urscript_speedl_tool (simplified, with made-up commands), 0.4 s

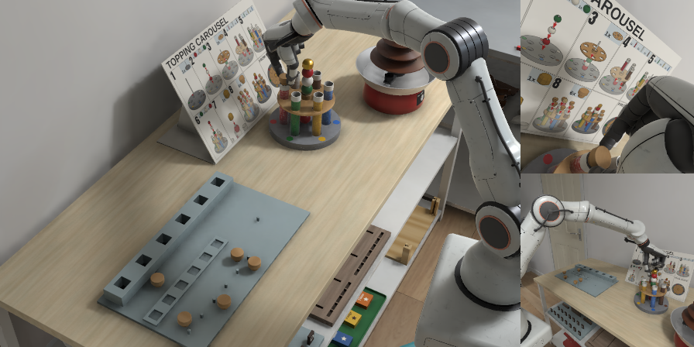R 70 1114 1681, 13 99 8, -54 0 84, 12, tips 21 43 176, 22 89 178, 9 64 89, -14 61 79, -31 60 72. Base. Camera 1290, 0 66 76, 100 0 0

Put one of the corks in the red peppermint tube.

speedl(in_tool([0.003, -0.001, 0.020, 0.00, 0.00, 0.00]), a=5)
rq_move(255)
set_thumb([0.000, 0.000, 0.000])
set_index([0.000, 0.000, 0.000])
set_middle([0.000, 0.000, 0.000])
set_ring([0.000, 0.000, 0.000])
set_little([0.000, 0.000, 0.000])
set_base([0.000, 0.000, 0.000])
